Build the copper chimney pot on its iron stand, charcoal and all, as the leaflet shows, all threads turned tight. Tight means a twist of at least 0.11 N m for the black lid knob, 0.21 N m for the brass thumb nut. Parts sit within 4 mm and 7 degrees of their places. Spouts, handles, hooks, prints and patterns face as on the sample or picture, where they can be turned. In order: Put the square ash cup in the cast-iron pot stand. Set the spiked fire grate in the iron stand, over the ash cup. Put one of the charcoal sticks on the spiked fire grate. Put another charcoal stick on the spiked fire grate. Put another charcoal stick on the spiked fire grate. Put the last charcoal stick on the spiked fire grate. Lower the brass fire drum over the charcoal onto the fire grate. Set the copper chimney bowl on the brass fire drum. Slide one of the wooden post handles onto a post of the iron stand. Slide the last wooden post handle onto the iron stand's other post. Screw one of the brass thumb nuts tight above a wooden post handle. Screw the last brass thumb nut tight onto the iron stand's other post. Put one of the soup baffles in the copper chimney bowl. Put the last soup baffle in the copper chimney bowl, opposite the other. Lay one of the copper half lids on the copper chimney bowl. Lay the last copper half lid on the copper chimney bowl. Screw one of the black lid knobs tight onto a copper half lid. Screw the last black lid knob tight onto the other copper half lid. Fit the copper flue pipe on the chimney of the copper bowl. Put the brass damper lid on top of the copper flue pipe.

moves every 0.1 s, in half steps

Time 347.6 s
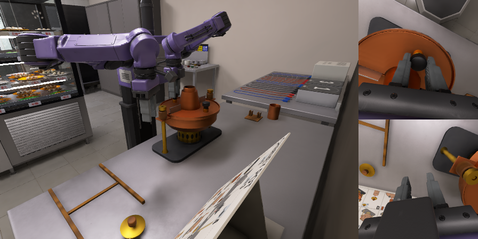C525 R474564387500600500526500597032e391511400 L493566453501600499555500584030e552490509

L500500500498648500500
L500500500500648500500
L500500500500642500500
L500500500500616500500
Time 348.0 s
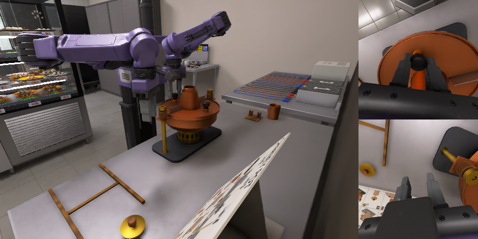C525 R474564387500600500526500597032e391511400 L493566453500600499598500518030e552489510

L500500500500580500500
L500500500500532500500
L500500500500490500513
L498500500500448500500
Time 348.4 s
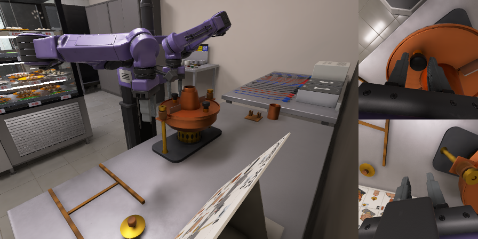C525 R474564387500600500526500597032e391511400 L493566453500600499600500500043e552489510

L498500500500414502500
L500500500498394502500
L500500500498384502500
L500498502498382502500e500496502
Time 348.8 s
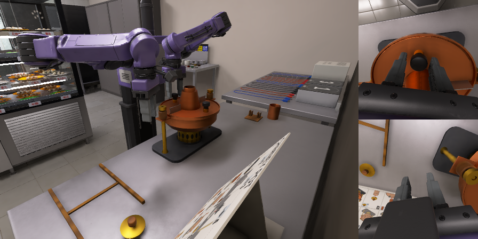C525 R474564387500600500526500597032e391511400 L493566453500600499584501554043e552490510

L500500502500382502500
L500500500500382502500
L500500500500386502500
L500500500500404500500
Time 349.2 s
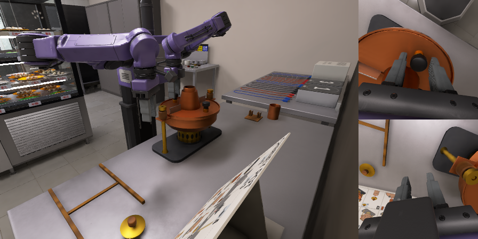C525 R474564387500600500526500597032e391511400 L493566453500600499534501594043e552490510

L500500500500432500477
L500500500500472500500
L500500500500510500500
L500500500500548500500
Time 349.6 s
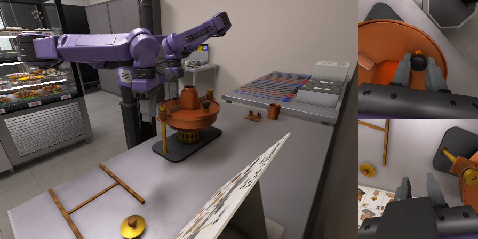C525 R474564387500600500526500597032e391511400 L493566453500600499519501598029e552490509

L500500500500574500500
L500500500500584500500
L500500500500582498500
L500500500500572498500
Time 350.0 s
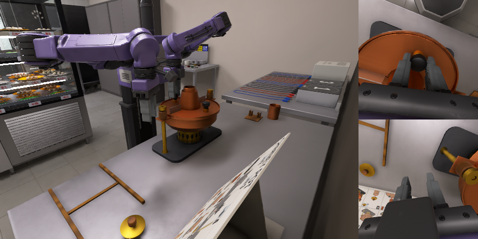C525 R474564387500600500526500597032e391511400 L493566453500600499558501581030e552490510

L500500500500562498500
L500500500500552500500
L500500500500544500500
L500500500500530500500
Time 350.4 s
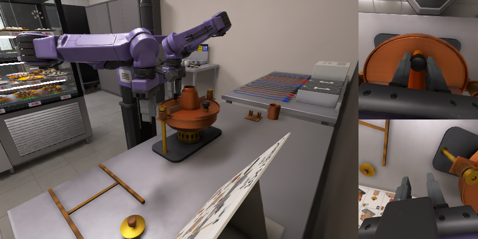C525 R474564387500600500526500597032e391511400 L493566453500600499579501562030e552490510

hold
hold
hold
hold
L500500500500502500513
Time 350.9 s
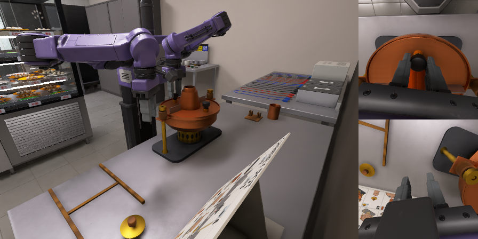C525 R474564387500600500526500597032e391511400 L493566453500600499581501559029e552490510

hold
hold
L500500500
L500486500
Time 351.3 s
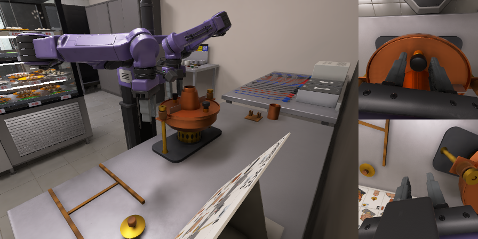C525 R474564387500600500526500597032e391511400 L493566453500600499582500558042e552490510

L502464502500498500500
L521436506500492500500
L547416516500484500500
L578416526500476500500
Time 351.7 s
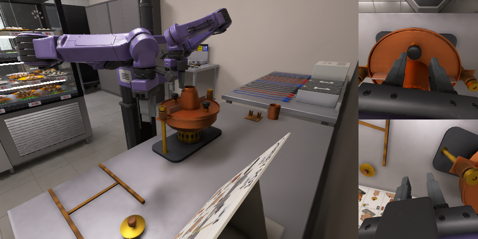C525 R474564386500600500526500597032e391511400 L497556454500600499579501562042e553486514

L605438535500470500500
L624468542500466502540
L634494545502464502500
L636512545502462500500
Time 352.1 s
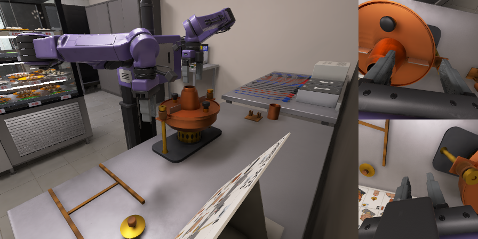C525 R474564387500600500526500597032e391511400 L517550460500600498566502575082e562484529

L636522545502460500500
L636526545502460500500
L638528545502460500500
L638530545502462500500
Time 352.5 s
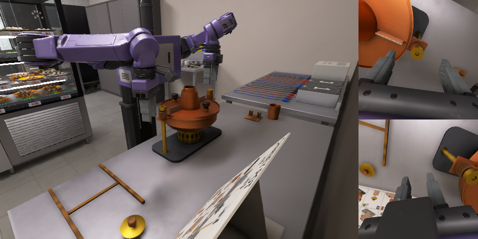C525 R474564387500600500526500597032e391511400 L539554467499600499548501588082e569488543

L638534545500462498500
L636538545500462498500
L634542545502462498500
L634544545502462500500
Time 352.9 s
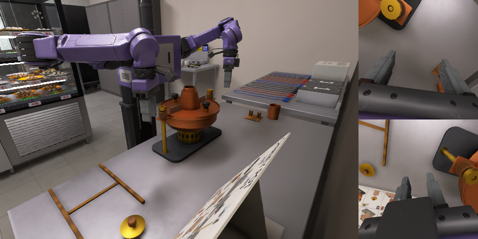C525 R474564387500600500526500597032e391511400 L561560474500600499528501596082e572492556

L634546543502462500500
L634548543500462500500
L632548543500462498500
L632546545500462498500
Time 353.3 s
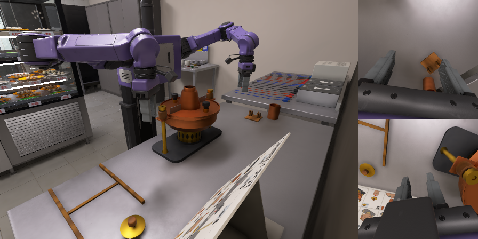C525 R474564387500600500526500597032e391511400 L582568480499600499507501600082e574497563

L632546545502464498500
L632546543502464500500
L632546543502464500500
L632546543500462500500
